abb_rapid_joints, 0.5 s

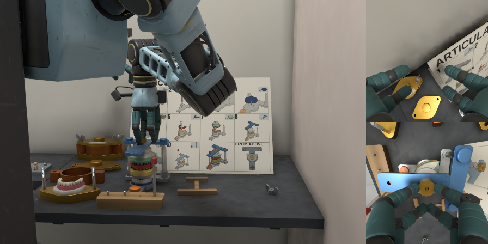R joints 45 -5 -68 85 39 -106 41, 375 97 135, 1 -1 -100, 85 53 1, 20, tips 19 -18 131, 19 18 131, -19 6 127, -19 -5 127. L joints 81 78 -87 126 -130 68 -33, 511 320 270, 60 12 -79, 5 -99 -11, 49, tips 18 33 116, 19 -33 116, -19 -32 116, -19 32 116. Torso joints 843. Base. Camera -428 -743 398, 73 65 -19, 66 -75 -1
T_ROB_R: MoveAbsJ [44.8,-5.5,-67.7,84.7,39.3,-105.5,41.1], vmax, fine, tool0;
T_ROB_R: g_MoveTo 19.8;
T_ROB_R: Set_thumb [19.0,-18.2,130.8];
T_ROB_R: Set_index [18.6,17.8,130.8];
T_ROB_R: Set_middle [-18.6,5.9,126.6];
T_ROB_R: Set_ring [-18.6,-5.4,126.8];
T_ROB_L: MoveAbsJ [80.8,78.2,-87.4,126.2,-130.0,68.3,-32.9], vmax, fine, tool0;
T_ROB_L: g_MoveTo 49.2;
T_ROB_L: Set_thumb [18.5,32.6,116.0];
T_ROB_L: Set_index [18.6,-32.7,116.1];
T_ROB_L: Set_middle [-18.6,-32.3,116.1];
T_ROB_L: Set_ring [-18.6,32.5,116.0];
Set_torso [843.3];
Set_base [0.0,0.0,0.0];

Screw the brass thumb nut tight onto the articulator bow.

T_ROB_R: MoveAbsJ [39.7,-7.1,-63.8,86.0,33.4,-109.4,69.8], vmax, fine, tool0;
T_ROB_R: g_MoveTo 5.2;
T_ROB_R: Set_thumb [19.1,-2.6,125.1];
T_ROB_R: Set_index [19.6,-7.2,118.8];
T_ROB_R: Set_middle [-18.6,-4.7,121.1];
T_ROB_R: Set_ring [-18.6,5.2,121.5];
T_ROB_L: MoveAbsJ [80.8,78.1,-87.4,126.0,-130.0,68.3,-33.0], vmax, fine, tool0;
T_ROB_L: g_MoveTo 49.3;
T_ROB_L: Set_thumb [18.5,32.0,116.3];
T_ROB_L: Set_index [18.6,-33.0,116.2];
T_ROB_L: Set_middle [-18.6,-31.9,116.4];
T_ROB_L: Set_ring [-18.6,32.5,116.6];
Set_base [-0.2,0.0,0.0];
